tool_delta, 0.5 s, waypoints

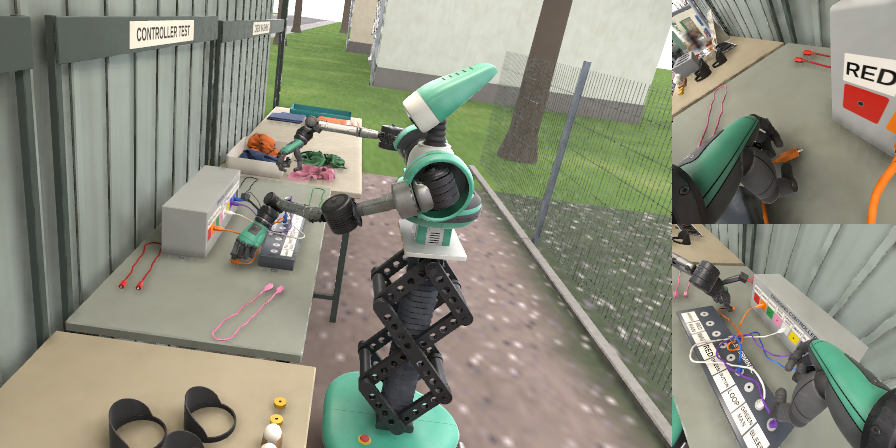R -103 611 2057, 14 96 -25, -88 1 -47, 16, tips 17 25 107, 17 68 108, 6 44 75, -10 41 66, -21 39 60. L -224 805 1642, -26 96 9, 34 0 94, 14, tips 17 -27 107, 17 -68 107, 6 -44 74, -10 -40 66, -22 -39 60. Base. Camera 1646, 5 36 93, 99 -13 0

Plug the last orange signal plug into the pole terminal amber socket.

R500500500500500500499t499500500i500500500m500500501r500500500l500500499 L501492513499500504501t500500500i500500500m500500500r500500500l500500500 B500500500
